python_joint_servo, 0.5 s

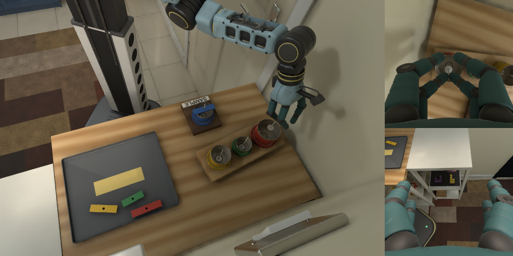R joints -32 29 26 126 -109 63 -131, 391 -289 248, 60 48 -65, 59 -81 -5, 112, tips 19 -66 131, 19 66 131, -19 66 131, -19 -66 131. L joints -18 22 73 92 30 -83 75, 161 716 176, 25 31 -92, 77 -64 -1, 12, tips 19 14 131, 19 -14 131, -19 -8 130, -19 8 131. Torso joints 873. Base. Camera 546 514 734, -45 -7 -89, -27 96 6
right.servo_j([-0.567, 0.499, 0.449, 2.202, -1.901, 1.106, -2.291])
right.gripper.move(0.112)
right.move_thumb(0.019, -0.066, 0.131)
right.move_index(0.019, 0.066, 0.131)
right.move_middle(-0.019, 0.066, 0.131)
right.move_ring(-0.019, -0.066, 0.131)
left.servo_j([-0.323, 0.377, 1.266, 1.601, 0.524, -1.442, 1.314])
left.gripper.move(0.012)
left.move_thumb(0.019, 0.014, 0.131)
left.move_index(0.019, -0.014, 0.131)
left.move_middle(-0.019, -0.008, 0.130)
left.move_ring(-0.019, 0.008, 0.131)
torso.move(0.873)
base.move(0.000, 0.000, 0.000)

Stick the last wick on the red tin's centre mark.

left.servo_j([-0.294, 0.356, 1.239, 1.478, 0.514, -1.322, 1.265])
left.move_middle(-0.019, -0.004, 0.129)
left.move_ring(-0.019, 0.004, 0.129)
